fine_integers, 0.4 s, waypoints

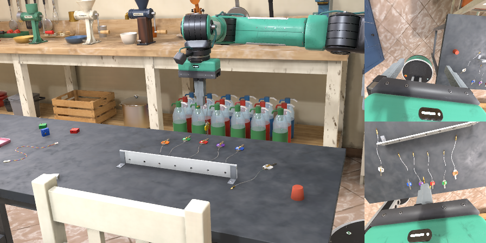R 484 -551 162, -1 0 -100, 12 -99 0, 0. L 622 -32 242, 0 0 -100, 0 -100 0, 110. Camera 1494 23 506, -80 -51 -33, -52 85 -6
48362,-55083,16184,31340,1965,-212,0,62175,-3229,24232,-31404,-38,14,11000

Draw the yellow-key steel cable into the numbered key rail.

48850,-55000,15542,31346,1966,-220,0,62194,-3221,24222,-31410,-39,9,11000
